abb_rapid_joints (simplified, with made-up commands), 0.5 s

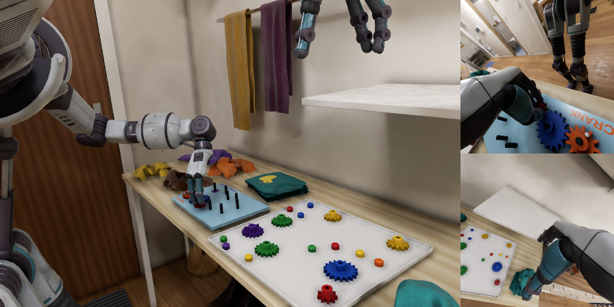R joints 127 77 -92 124 80 -80 48, 566 -352 525, 0 0 -100, 100 0 0, 119, tips 21 -14 152, 30 130 154, 6 130 155. L joints 33 54 -37 108 93 -85 -83, 458 256 55, -1 -2 -100, 46 89 -2, 15, tips 21 -39 153, 34 -74 154, 8 -75 154. Torso joints 547. Camera 165 -845 518, 35 90 -26, 92 -38 -8
T_ROB_R: MoveAbsJ [127.3,77.5,-92.3,124.3,80.3,-80.3,47.7], v10, fine, tool0;
T_ROB_R: g_MoveTo 119.0;
T_ROB_R: Set_thumb [21.3,-13.6,151.9];
T_ROB_R: Set_index [29.9,129.6,153.6];
T_ROB_R: Set_middle [5.7,130.3,154.5];
T_ROB_L: MoveAbsJ [32.7,54.3,-37.0,107.8,93.2,-84.7,-83.3], v10, fine, tool0;
T_ROB_L: g_MoveTo 15.0;
T_ROB_L: Set_thumb [21.1,-39.0,153.4];
T_ROB_L: Set_index [33.7,-74.0,154.3];
T_ROB_L: Set_middle [8.1,-74.9,154.3];
Set_torso [547.4];

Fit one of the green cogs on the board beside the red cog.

T_ROB_R: MoveAbsJ [127.3,77.5,-92.3,124.2,80.3,-80.3,47.6], v10, fine, tool0;
T_ROB_R: Set_thumb [21.2,-13.5,151.9];
T_ROB_R: Set_index [30.0,129.5,153.6];
T_ROB_L: MoveAbsJ [35.6,53.6,-36.7,109.1,94.2,-86.9,-80.0], v80, fine, tool0;
T_ROB_L: g_MoveTo 30.5;
T_ROB_L: Set_thumb [21.0,-32.2,153.5];
T_ROB_L: Set_index [33.7,-82.5,154.3];
T_ROB_L: Set_middle [8.6,-84.1,154.4];
